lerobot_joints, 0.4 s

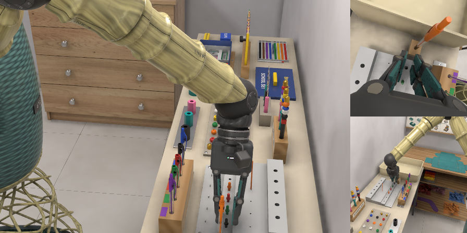R joints 144 27 18 112 -67 -66 144, 680 -351 71, -5 -42 -91, -99 12 0, 19. Torso joints 463. Camera 599 -1084 744, -3 85 -52, 100 3 0
{"j1.pos": 143.7, "j2.pos": 27.0, "j3.pos": 18.4, "j4.pos": 111.5, "j5.pos": -66.7, "j6.pos": -66.2, "j7.pos": 143.9, "grip.pos": 17, "t1.pos": 462.6}

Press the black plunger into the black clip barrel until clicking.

{"j1.pos": 142.7, "j2.pos": 26.8, "j3.pos": 18.1, "j4.pos": 111.9, "j5.pos": -67.6, "j6.pos": -64.8, "j7.pos": 144.9, "grip.pos": 17, "t1.pos": 462.8}
